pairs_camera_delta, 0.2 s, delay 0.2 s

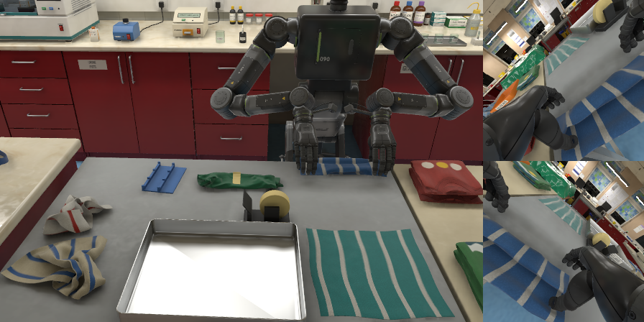R 224 13 1353, 1 93 37, 2 37 -93, 75, tips 15 3 124, 21 93 125, 5 93 125, -13 92 122, -28 94 107. L 435 17 1343, -1 94 35, 10 -35 93, 73, tips 16 -4 124, 21 -92 125, 4 -93 125, -13 -92 122, -28 -94 107. Base. Camera 1520, 0 -86 -51

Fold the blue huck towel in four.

R: position x=+0 y=-3 z=+7 rotation rx=-3.3 ry=+0.0 rz=+0.0 grip=-9 thumb thumb_x=+0 thumb_y=+5 thumb_z=+0 index index_x=+0 index_y=-6 index_z=+0 middle middle_x=+0 middle_y=-6 middle_z=+0 ring ring_x=+0 ring_y=-4 ring_z=+0 little little_x=+0 little_y=-6 little_z=+2 | L: position x=+1 y=-3 z=+7 rotation rx=-3.4 ry=+0.0 rz=-0.1 grip=-13 thumb thumb_x=+0 thumb_y=-6 thumb_z=+0 index index_x=+0 index_y=+7 index_z=+0 middle middle_x=+0 middle_y=+6 middle_z=+0 ring ring_x=+0 ring_y=+7 ring_z=+0 little little_x=+0 little_y=+8 little_z=+2 | base forward=+0 left=+0 turn_left=+0.0
